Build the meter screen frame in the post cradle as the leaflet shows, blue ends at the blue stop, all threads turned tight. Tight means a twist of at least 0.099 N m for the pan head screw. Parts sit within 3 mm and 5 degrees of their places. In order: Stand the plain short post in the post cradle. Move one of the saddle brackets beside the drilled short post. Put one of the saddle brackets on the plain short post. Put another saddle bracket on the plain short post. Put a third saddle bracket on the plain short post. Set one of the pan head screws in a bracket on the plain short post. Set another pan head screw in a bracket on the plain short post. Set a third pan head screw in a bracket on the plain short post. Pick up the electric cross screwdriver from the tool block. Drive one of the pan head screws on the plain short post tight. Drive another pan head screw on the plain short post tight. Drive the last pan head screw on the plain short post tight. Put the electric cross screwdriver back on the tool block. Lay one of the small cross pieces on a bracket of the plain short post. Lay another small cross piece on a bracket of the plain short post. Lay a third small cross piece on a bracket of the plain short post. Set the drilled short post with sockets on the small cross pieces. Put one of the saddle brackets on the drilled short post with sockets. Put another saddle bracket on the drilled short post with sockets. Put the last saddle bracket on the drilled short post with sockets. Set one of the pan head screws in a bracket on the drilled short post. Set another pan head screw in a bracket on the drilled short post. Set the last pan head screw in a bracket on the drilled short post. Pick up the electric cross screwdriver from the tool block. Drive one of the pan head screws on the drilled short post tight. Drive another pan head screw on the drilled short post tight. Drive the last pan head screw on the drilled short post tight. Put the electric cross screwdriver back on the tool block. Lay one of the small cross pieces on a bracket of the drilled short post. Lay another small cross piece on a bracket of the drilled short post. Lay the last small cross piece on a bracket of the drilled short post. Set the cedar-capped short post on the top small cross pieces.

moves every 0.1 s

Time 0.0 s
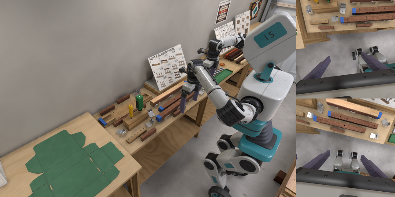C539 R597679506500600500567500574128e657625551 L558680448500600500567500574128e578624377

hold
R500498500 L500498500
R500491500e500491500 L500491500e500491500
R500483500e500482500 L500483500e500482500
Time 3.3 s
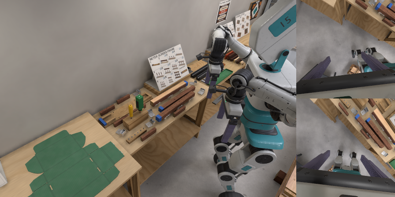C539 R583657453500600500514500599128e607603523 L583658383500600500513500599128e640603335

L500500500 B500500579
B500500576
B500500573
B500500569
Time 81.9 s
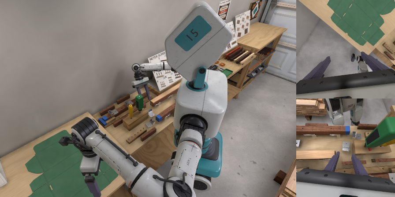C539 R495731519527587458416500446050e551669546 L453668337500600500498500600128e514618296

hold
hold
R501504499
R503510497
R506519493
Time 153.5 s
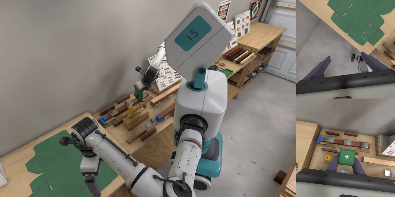C539 R480696496466587537573500568042e536622538 L453668337500600500498500600128e514617296

R500507499
R500502500
hold
R500500500
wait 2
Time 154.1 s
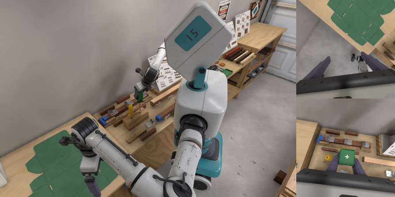C539 R480698496466587536573500569042e535623538 L453668337500600500498500600128e514618296

hold
R501504500
R501508500
R500510499
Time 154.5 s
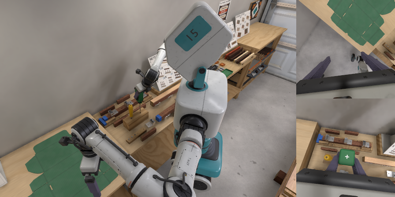C539 R480700496466587536573500569042e535624538 L453668337500600500498500600128e514618296

R500509499
R500508500
R500506500
R501503500
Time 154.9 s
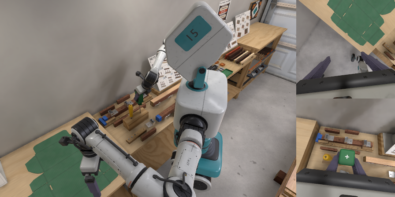C539 R480704496466587536573500569042e534626538 L453668337500600500498500600128e514618296

hold
R500499500
hold
R500500500
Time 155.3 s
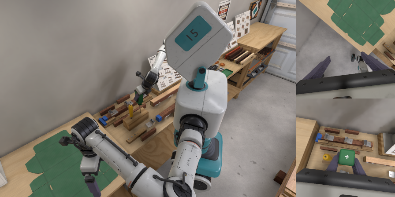C539 R480704496466587536573500569042e534627538 L453668337500600500498500600128e514618296

R500502499
R500505500
R500510500
R501516500
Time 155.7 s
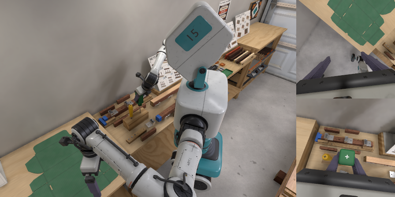C539 R480707496466587537573500569042e533628538 L453668337500600500498500600128e514617296

R500521500
R500518499
R501517499
R500515500
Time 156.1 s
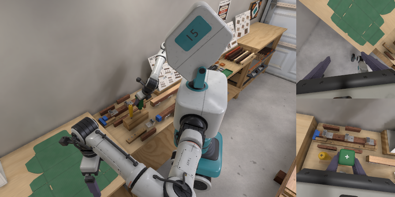C539 R480715496466586537573500569042e531632537 L453668337500600500498500600128e514618296

R500511500
R500506500
R501503500
hold
hold
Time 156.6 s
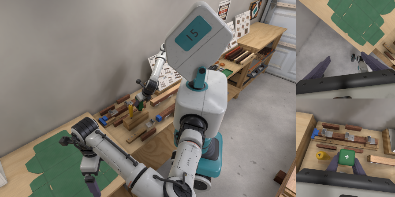C539 R480718496466587536573500569042e530635537 L453668337500600500498500600128e514618296

R500501500500500500518
Re499497499
hold
hold
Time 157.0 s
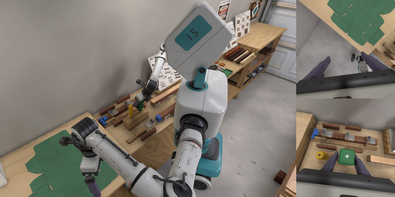C539 R480718496466587536573500569060e530634537 L453668337500600500498500600128e514617296

hold
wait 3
R502494498
R505488495
R508480492
